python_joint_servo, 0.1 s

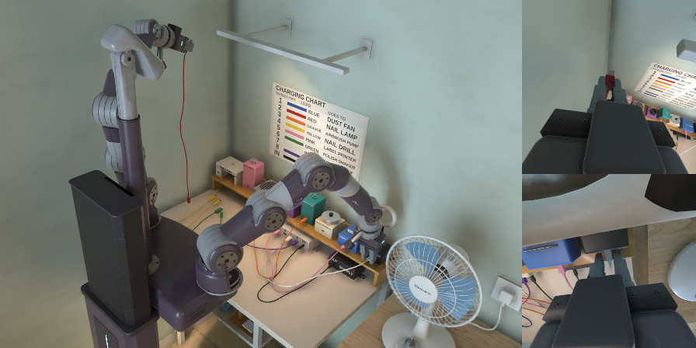R joints 24 56 -14 94 11 31 -32, 553 -379 101, 25 0 -97, -1 -100 0, 21. L joints 28 -17 -8 88 12 53 -19, 379 317 675, 87 28 -42, 26 -96 -11, 15. Torso joints 660. Base. Camera -642 -956 1154, 64 57 -51, 69 -73 4
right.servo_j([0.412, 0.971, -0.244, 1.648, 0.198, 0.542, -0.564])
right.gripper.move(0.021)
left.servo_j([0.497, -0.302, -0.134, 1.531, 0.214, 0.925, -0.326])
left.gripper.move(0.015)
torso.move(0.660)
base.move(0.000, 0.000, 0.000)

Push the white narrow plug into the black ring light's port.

right.servo_j([0.412, 0.970, -0.244, 1.649, 0.198, 0.541, -0.565])
right.gripper.move(0.023)
left.gripper.move(0.000)
